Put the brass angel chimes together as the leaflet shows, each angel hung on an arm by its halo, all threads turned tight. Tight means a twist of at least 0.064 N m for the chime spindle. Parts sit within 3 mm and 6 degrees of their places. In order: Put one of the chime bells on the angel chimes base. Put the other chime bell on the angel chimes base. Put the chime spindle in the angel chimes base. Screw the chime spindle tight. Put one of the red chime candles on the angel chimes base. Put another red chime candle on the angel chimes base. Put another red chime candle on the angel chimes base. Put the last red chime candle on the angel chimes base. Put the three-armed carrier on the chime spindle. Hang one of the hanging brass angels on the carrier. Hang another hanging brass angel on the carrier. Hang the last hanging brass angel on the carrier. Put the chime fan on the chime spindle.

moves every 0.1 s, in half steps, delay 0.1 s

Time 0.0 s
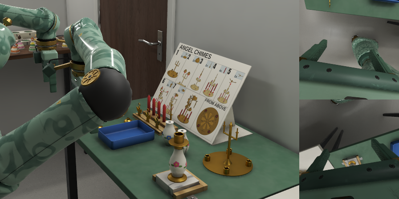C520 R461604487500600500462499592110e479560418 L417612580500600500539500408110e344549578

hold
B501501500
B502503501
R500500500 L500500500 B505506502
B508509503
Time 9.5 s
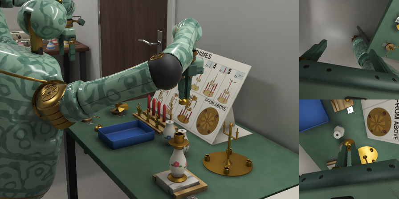C520 R532616567500600501592500539011e508573500 L413612679500600500554500416110e342549665

R572478435497538499500
R572480435497538499500
R567482439499534498500
R562486443499532498500
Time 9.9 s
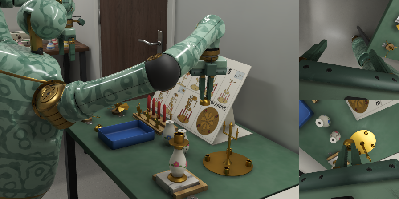C520 R549611551499600500600501508011e507572495 L413612679500600500554500416110e342549665

R551492453499526498500
R542496463499520498500
R527502475497514499500
R514506486497510499500
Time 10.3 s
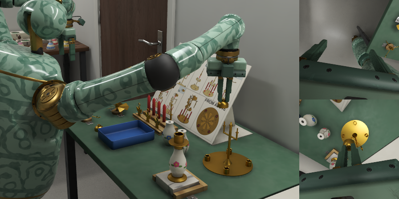C520 R558609542500600501600500492011e507572495 L413612679500600500554500416110e342549665

R506504493
hold
hold
hold
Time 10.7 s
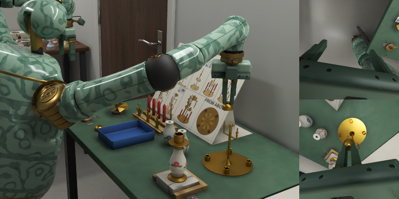C520 R561610540500600500599500487011e507572495 L413612679500600500554500416110e342549665

hold
R498500501
R496502501
R494506500
R494508500
R494508500
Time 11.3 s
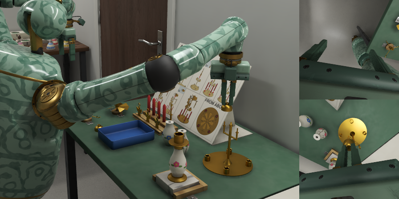C520 R560611541500600499599500487011e507573494 L413612679500600500554500416110e342549665

R496508500
R497508499
R499508498
R497508499
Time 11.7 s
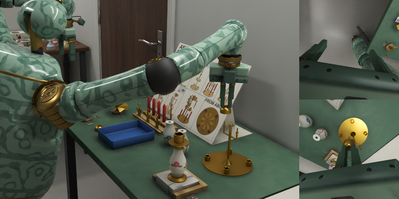C520 R559614541500600500599500487011e507574493 L413612679500600500554500416110e342549665

R498510501
R498510501
R500510500
R499508498
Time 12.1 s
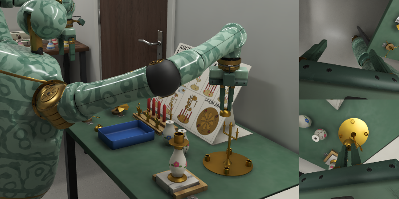C520 R559616541500600499599500487011e508576493 L413612679500600500554500416110e342549665

R499508498
R499510498
R498510501
R498510501
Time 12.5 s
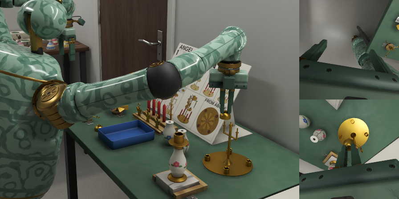C520 R559618541500600500599500487011e508577492 L413612679500600500554500416110e342549665

R499510498
R499508498
R500508500
R498508501
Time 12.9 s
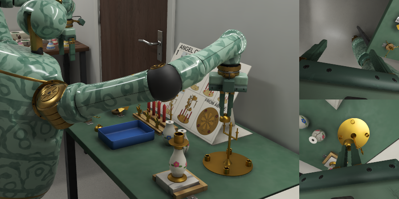C520 R559620541500600499599500487011e508578492 L413612679500600500554500416110e342549665

R498510501
R499510498
R499510498
R500508500
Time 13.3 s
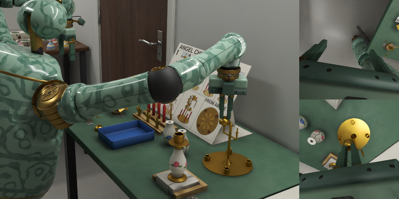C520 R559623541500600499599500487011e508579491 L413612679500600500554500416110e342549665

R498508501
R497510499
R499510498
R499512498
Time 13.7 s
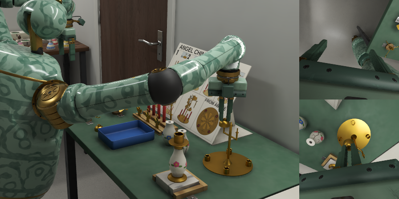C520 R559624541501600500599499487011e508580491 L413612679500600500554500416110e342549665

R499500498
hold
hold
R498498501
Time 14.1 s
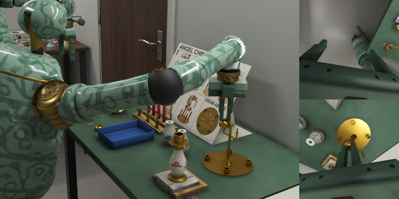C520 R559624541500600499599500487011e508580491 L413612679500600500554500416110e342549665

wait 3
R500500500
R500502500
hold
R500504500
hold
R500502500
hold
hold
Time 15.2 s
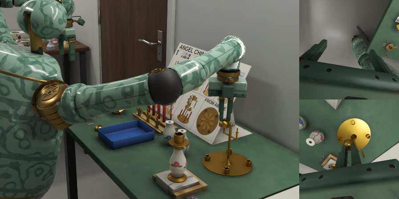C520 R559624541500600499599500487011e508580491 L413612679500600500554500416110e342549665

R498502501
R496502501
R499502503
hold
R500502500
hold
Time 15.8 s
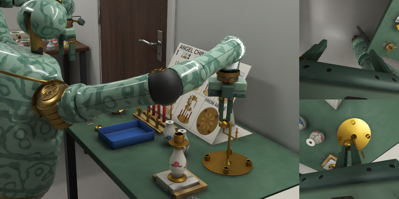C520 R559625541500600499599500487011e509580491 L413612679500600500554500416110e342549665

R502504499
hold
R500502500502500499500
hold
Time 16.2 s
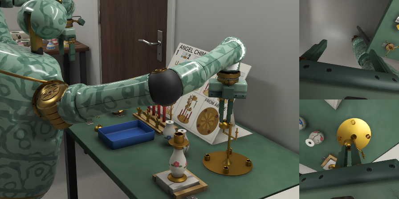C520 R559625541500600499599500487011e509580491 L413612679500600500554500416110e342549665

R499502498
R497502499
R498504501
hold
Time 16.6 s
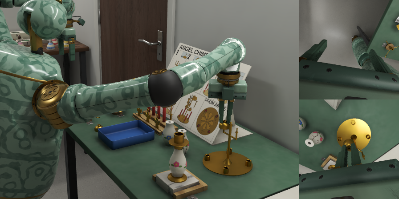C520 R559626541500600500599500487011e509581490 L413612679500600500554500416110e342549665

R500502500501500502500
R499502498
R499502498
R499502498
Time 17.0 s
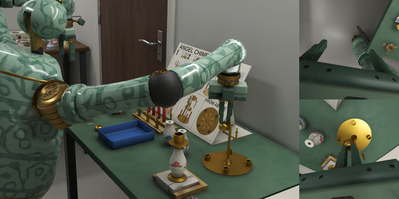C520 R559627541500600500599501487011e509581490 L413612679500600500554500416110e342549665

R498502501
R498502501
R500502500
R499502498502500499500
